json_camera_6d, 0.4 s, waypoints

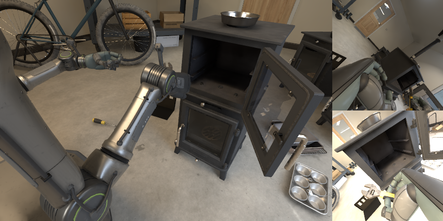R 14 -116 724, -34 -8 94, 94 1 34, 4, tips 20 38 127, 22 68 130, 7 54 75, -12 51 66, -26 50 60. L -228 -227 836, 81 37 -46, -59 46 -67, 19, tips 20 -30 128, 20 -82 130, 7 -51 88, -12 -48 78, -26 -47 71. Camera 921, 3 -81 -59
{"right": {"position": [0.014, -0.116, 0.724], "rotation": [0.039, -0.997, -0.067, 0.941, 0.014, 0.338], "gripper": 0.004, "thumb": [0.020, 0.038, 0.127], "index": [0.022, 0.068, 0.130], "middle": [0.007, 0.054, 0.075], "ring": [-0.012, 0.051, 0.066], "little": [-0.026, 0.050, 0.060]}, "left": {"position": [-0.228, -0.227, 0.836], "rotation": [0.035, -0.808, -0.588, -0.587, 0.460, -0.666], "gripper": 0.019, "thumb": [0.020, -0.030, 0.128], "index": [0.020, -0.082, 0.130], "middle": [0.007, -0.051, 0.088], "ring": [-0.012, -0.048, 0.078], "little": [-0.026, -0.047, 0.071]}}

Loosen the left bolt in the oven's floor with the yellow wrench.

{"right": {"position": [0.127, -0.080, 0.716], "rotation": [0.079, -0.930, 0.359, 0.995, 0.094, 0.024], "gripper": 0.000, "thumb": [0.023, 0.059, 0.116], "index": [0.027, 0.046, 0.114], "middle": [0.007, 0.053, 0.074], "ring": [-0.012, 0.051, 0.066], "little": [-0.026, 0.050, 0.060]}, "left": {"position": [-0.228, -0.227, 0.836], "rotation": [0.035, -0.808, -0.588, -0.587, 0.460, -0.666], "gripper": 0.020, "thumb": [0.020, -0.030, 0.128], "index": [0.020, -0.082, 0.129], "middle": [0.007, -0.051, 0.088], "ring": [-0.012, -0.048, 0.078], "little": [-0.026, -0.047, 0.070]}}
